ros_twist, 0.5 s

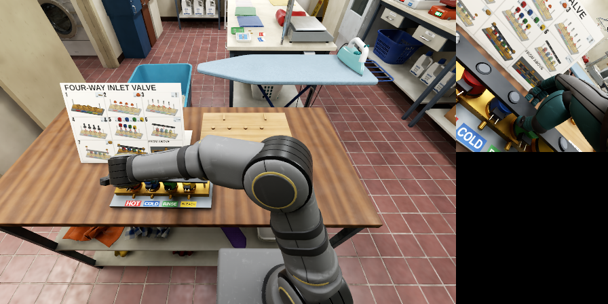R 363 389 962, 2 2 -100, 100 -1 2, 27, tips 13 18 104, 20 58 105, 5 58 105. Base. Camera 17 161 1480, 65 0 -76, 1 -100 0

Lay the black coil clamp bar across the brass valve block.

twist: {linear: {x: -0.001, y: 0.000, z: -0.001}, angular: {x: 0.00, y: 0.00, z: 0.00}}
gripper: {position: 0.014}
thumb: {thumb_x: -0.003, thumb_y: -0.022, thumb_z: 0.006}
index: {index_x: 0.003, index_y: 0.011, index_z: 0.002}
middle: {middle_x: -0.001, middle_y: 0.012, middle_z: 0.004}
cmd_vel: {linear: {x: 0.000, y: 0.000}, angular: {z: 0.000}}
